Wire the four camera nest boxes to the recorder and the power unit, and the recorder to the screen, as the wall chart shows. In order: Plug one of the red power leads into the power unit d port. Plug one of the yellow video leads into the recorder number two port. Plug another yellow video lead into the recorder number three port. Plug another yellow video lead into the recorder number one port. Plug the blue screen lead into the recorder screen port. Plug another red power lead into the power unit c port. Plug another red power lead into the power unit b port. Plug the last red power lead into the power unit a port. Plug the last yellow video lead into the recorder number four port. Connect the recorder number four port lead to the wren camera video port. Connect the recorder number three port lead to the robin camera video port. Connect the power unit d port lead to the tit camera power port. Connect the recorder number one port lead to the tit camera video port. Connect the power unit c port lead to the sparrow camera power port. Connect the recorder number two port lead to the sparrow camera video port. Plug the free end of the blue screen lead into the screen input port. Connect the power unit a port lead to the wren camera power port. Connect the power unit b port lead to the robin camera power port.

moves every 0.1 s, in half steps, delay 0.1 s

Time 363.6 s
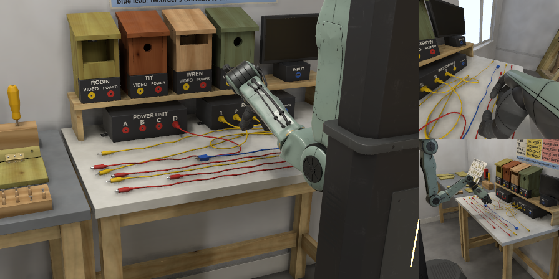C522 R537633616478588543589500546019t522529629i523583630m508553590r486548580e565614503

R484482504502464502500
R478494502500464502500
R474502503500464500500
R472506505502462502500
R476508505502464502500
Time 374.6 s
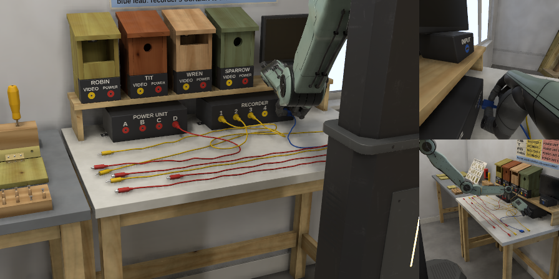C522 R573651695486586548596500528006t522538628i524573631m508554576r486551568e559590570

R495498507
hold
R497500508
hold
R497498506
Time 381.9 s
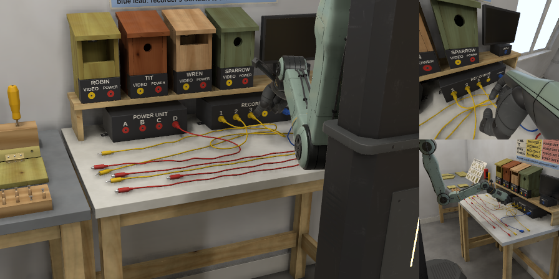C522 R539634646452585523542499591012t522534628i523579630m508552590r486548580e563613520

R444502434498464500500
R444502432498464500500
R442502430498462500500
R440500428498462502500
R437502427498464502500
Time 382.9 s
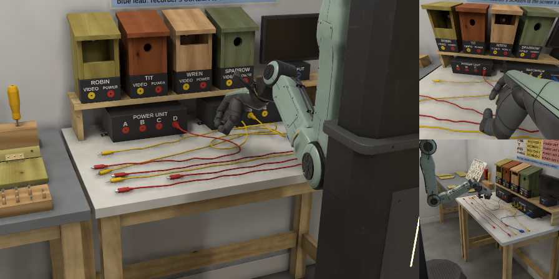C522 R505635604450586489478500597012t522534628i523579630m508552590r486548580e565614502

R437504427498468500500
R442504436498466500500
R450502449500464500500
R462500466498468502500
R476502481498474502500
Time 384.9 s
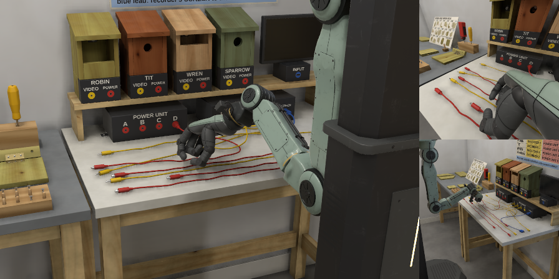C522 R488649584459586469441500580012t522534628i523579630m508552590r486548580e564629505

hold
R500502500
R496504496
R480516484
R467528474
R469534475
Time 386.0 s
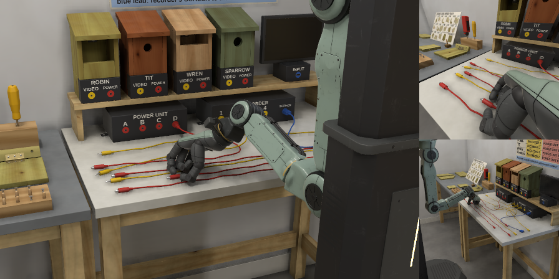C522 R481659579459586469441500580011t522535629i523578630m508552590r486548579e567628501

Ri500495500
Ri500495500
Ri501495500
Rt500502500i501495500
Rt500503500i501495500
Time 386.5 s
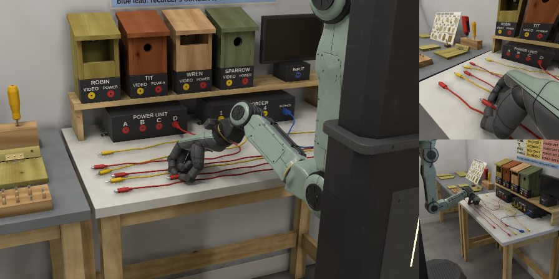C522 R481659579459586470441500581003t522538629i524570631m508552590r486548579e567629501

Rt500504500i500495500
Rt500502499i500498499
Rt501506498i501494497m500500497r500501498
Rt501510496i502491495m500499496r500500496
Rt501510496i502490495
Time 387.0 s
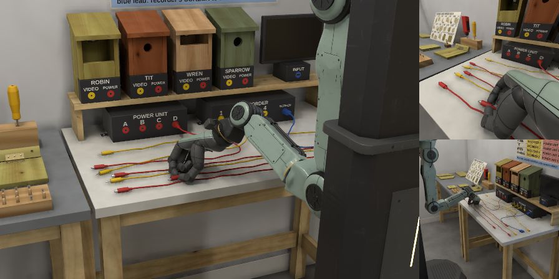C522 R481659579459586470441500581000t522541628i525566631m508552588r486549578e567629501

Rt501510496m500500496r500500496
R500502500m500500496r500500497
R500498500m500500496r500500497
R500488502i502490494m500500496r500501497
R503472508500506502500t501509496i501491495m500500496r500501497
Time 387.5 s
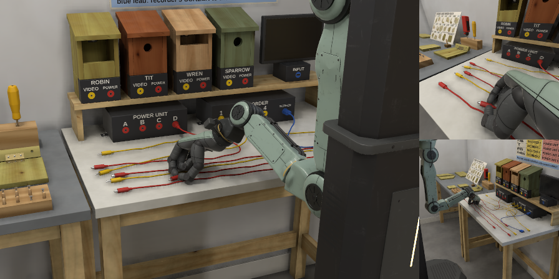C522 R481659579459586469441500580000t522541629i525566631m508552582r486549573e566629501

R506460515500512502500t501506498i501494497m500500496r500501497
R511454523500518500500t501505498m500501497r500501497
R514452531500522500500i501494497
R511464527500518500500t501506498m500502499r500501498
R506476519500514498500t501507497i501493496m500502499r500501499
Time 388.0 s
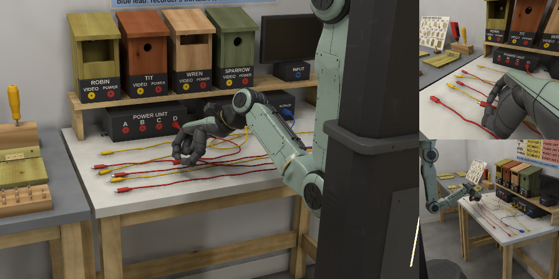C522 R483647585454585476453500588000t522541629i525566631m508553577r486550569e566629502

R503486512500508500500t501508497m500501499r500501499
R503494506500504500500i501492496
R500498502i501492495
hold
hold
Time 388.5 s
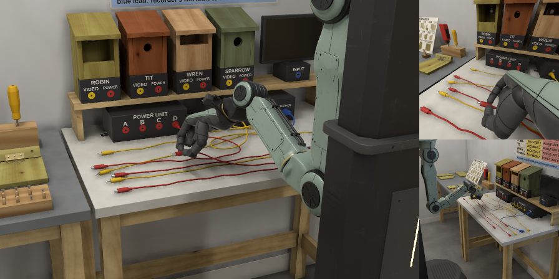C522 R484645588453586478458500591000t522542629i525566632m508554576r486552567e565629503

R500498500500502500500
R500490500500508500500t501508496
R500478502500514500500i502491495
R497466508500524500500
R496462517500532498500t501509496
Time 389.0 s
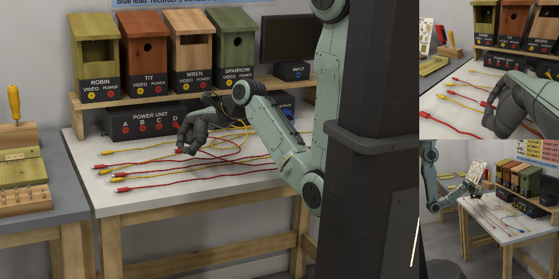C522 R484641588452586482466500594000t522542629i525566632m508554576r486552567e565629503

R491464529502534498500t502510495i502490494
R486470540502534500500t502511495i502489493
R485480548500534500500
R486486552500534498500
R486490550500534498500
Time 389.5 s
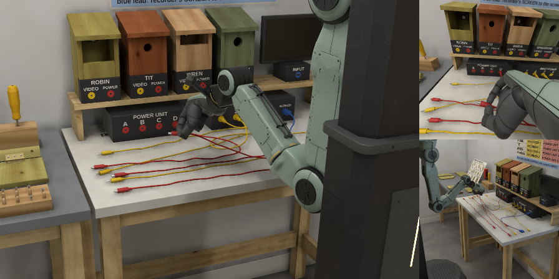C522 R481633599449586499499500600000t522542629i525566631m508554576r486552567e559628511

R485494546500534500500
R487496544502534500500
R489498542502534498500
R488498540500534498500
R486500538500534498500
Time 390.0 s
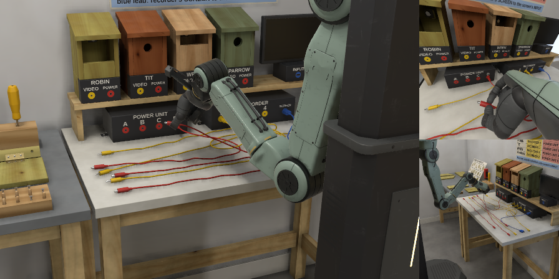C522 R478632613452586515531500595000t522542629i525566631m508554576r486552567e550626520

R486502538500534498500
R486502540500534498500
R489504542500534500500
R487508544500534500500
R485514548500534498500
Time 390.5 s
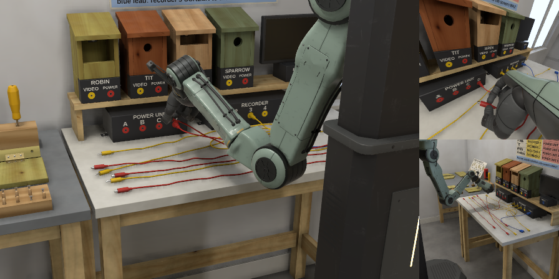C522 R475633625460587530560501580000t522542629i525566631m508554576r486552567e538622529

R484518552500536498500
R482526554500536498500
R480536557500534498500
R482542550500530500500
R485542544500528500500
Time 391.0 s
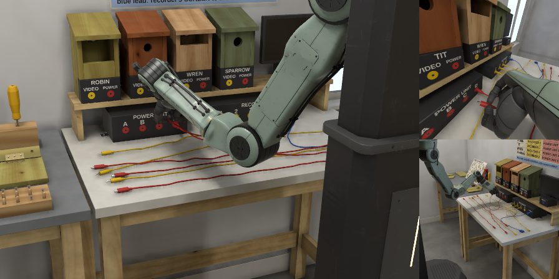C522 R470641640473587541583500556000t522542629i525566631m508554576r486552567e523612542

R486540536500526500500
R487536530500522500500
R490530521500514500500
R495516513500508500500
R500506504
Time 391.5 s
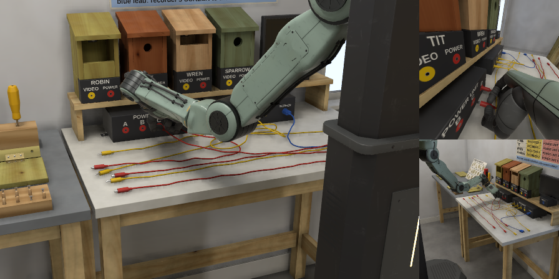C522 R467650649481587545592500539000t522542629i525566631m508554576r486552567e515604550

Rt501509496i501490495
Rt501506497i501493496
Rt501505498i501494497
hold
R500500500
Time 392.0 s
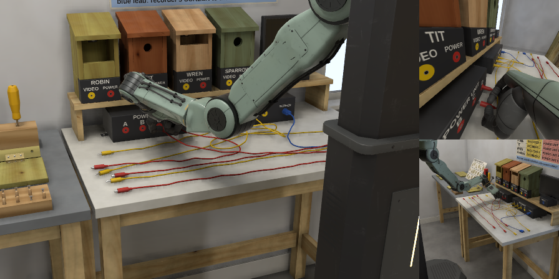C522 R468651649482587545593500537000t522541629i525566632m508554576r486552567e514603550

hold
R498500502500502500500t501506497i501494496
R495500507500504500500
R495500509500504500500i501493496
R497500506
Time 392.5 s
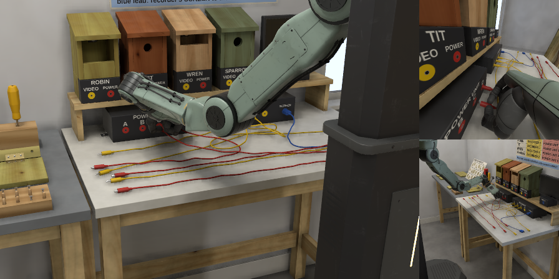C522 R467651650483587546593500536000t522541629i525566631m508554576r486552567e513602551

R498500504
R498500504
R499498506
R499498506
R499500506t501507497
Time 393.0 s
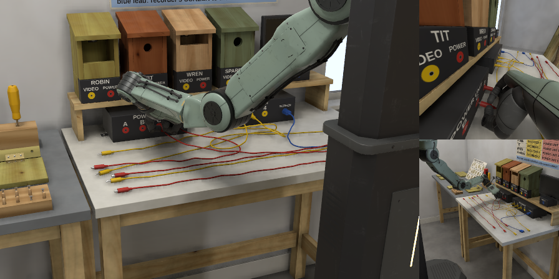C522 R466651651483587546594500535000t522541629i525566631m508554576r486552567e512600553

R498500504t502508496i502492495
Rt502509496i502491495
Rt502510495i502490494
Rt502511495i502489493
hold
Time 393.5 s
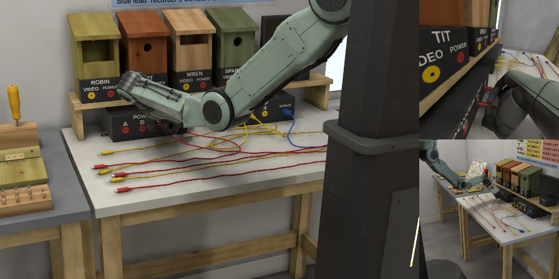C522 R466651652483587546594500535000t521541629i525566631m508554576r486552567e512600553

hold
R498498504t503516492i503484490m500500501r500500501
R496498504t504520489i504481487
R495498509t504521489i504480487
R494498515m500500499r500500499
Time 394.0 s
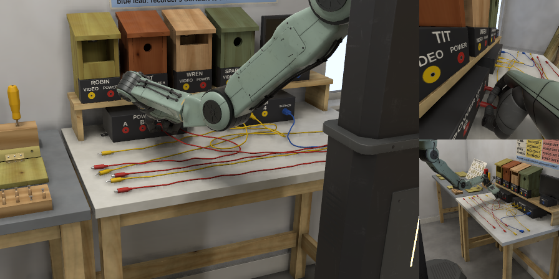C522 R466651652483587546594500535000t521542629i525566631m508554576r486552568e511599554

R492498517
R492498519
R492498519
R494498517
hold
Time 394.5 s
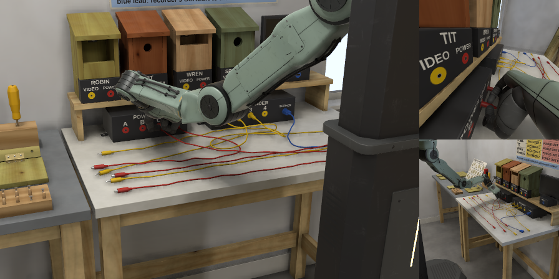C522 R465651654484588545594500535000t520543628i524566632m508554575r486552567e510597555

hold
R497500510
R497500508
R497500506
hold
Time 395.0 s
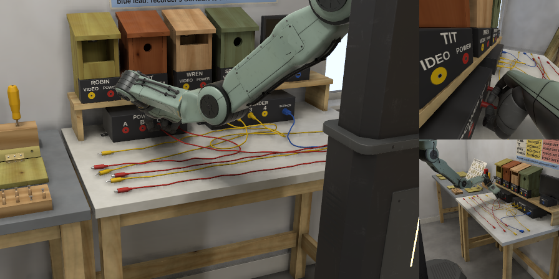C522 R465651654483587546594500535000t520542628i524566632m508554575r486552567e510597555

hold
R499500506t503511495i502489493
R500500504t499500500i500499500
R500500502t500499500i500501500
R500498502t500499500
R502492496498496500500t501499500i500502500
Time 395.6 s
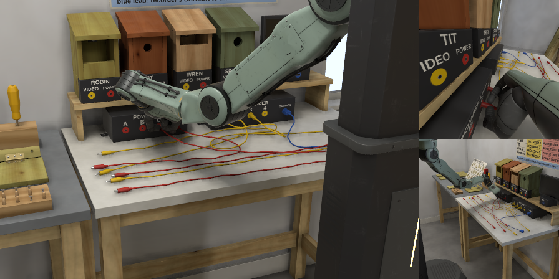C522 R465651654483587546594500535000t519541629i524567632m508554575r486552567e510597555

R505484487498490500500t501499500
R509476475500486500500t501495500i499506500m500499503r500499502
R512470462502482500500t501492500i499509499m500499507r500499506
R511466454502478500500t502491502i499510499r500499506
R508466445500476500500t501496500i499506499m500500507r500499507
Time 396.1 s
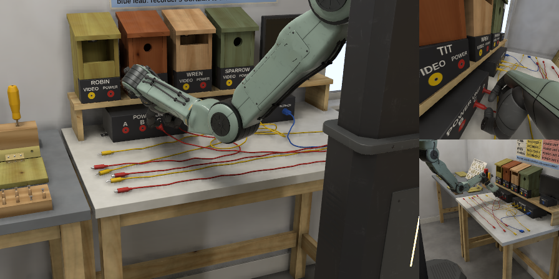C522 R467644646476587543587500549012t521533629i523576631m508553581r486550572e519608546

R505468437500476500500t501500500m500500507r500499506
R502472425500472500500m500500506r500499505
R498474412500468500500r500499503
R498480408500466500500m500500502
R496486412500464502500
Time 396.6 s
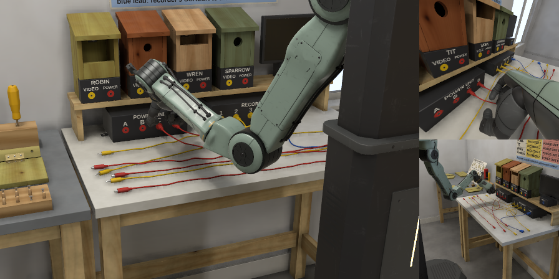C522 R467636624465587535571500571013t522533629i523579631m508553589r486549579e531620531

R495492418500462502500r500500501
R495496424500462500500t500501500
R494500426500462500500
R496500428500462502500
R496502428500464502500
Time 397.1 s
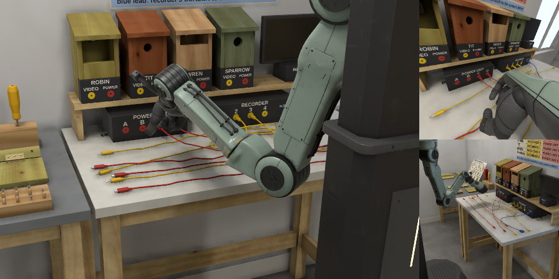C522 R465634604456587522544500590012t522534629i523579631m508553590r486549580e542625520

R496502428498464502500
R495504424498462502500
R495506418500462502500
R492510412500464502500
R491516406498464502500
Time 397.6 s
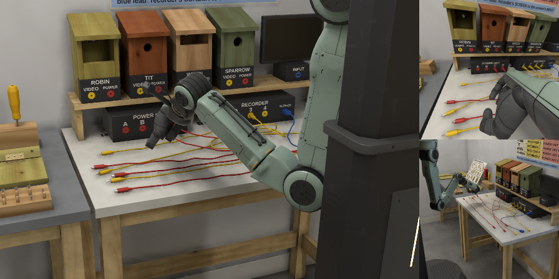C522 R463636579449586504507499600012t522534629i523579631m508553590r486549580e560628508

R487530417498464500500
R481546436498462500500
R479552456498466502500
R481550476498474502500
R487536489498484502500
